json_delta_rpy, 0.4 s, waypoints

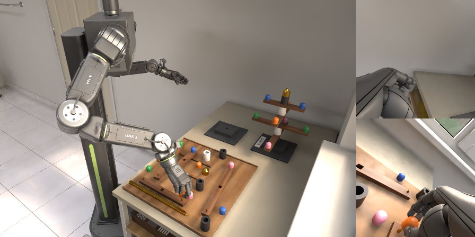R 312 -496 70, 2 1 -100, 65 -76 0, 15, tips 12 25 104, 21 51 105, 4 54 105, -8 36 47, -18 35 43. L 370 258 201, 61 -61 -51, -63 -76 15, 81, tips 13 10 103, 18 -89 104, 3 -90 105, -11 -90 102, -24 -88 86. Base. Camera 257 -1151 742, 5 87 -49, 100 -6 -1

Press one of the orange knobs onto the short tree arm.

{"right": {"position": {"x": -0.8, "y": 0.3, "z": 4.4}, "rotation": {"roll": -1.0, "pitch": 0.0, "yaw": 0.0}, "grip": 0.01, "thumb": {"thumb_x": 2.4, "thumb_y": 15.5, "thumb_z": -4.7}, "index": {"index_x": -1.9, "index_y": -9.3, "index_z": -3.0}, "middle": {"middle_x": 0.1, "middle_y": -6.7, "middle_z": -1.9}, "ring": {"ring_x": -0.2, "ring_y": -0.6, "ring_z": -0.4}, "little": {"little_x": 0.6, "little_y": -0.7, "little_z": 0.5}}, "left": {"position": {"x": -0.3, "y": 0.5, "z": -0.2}}}
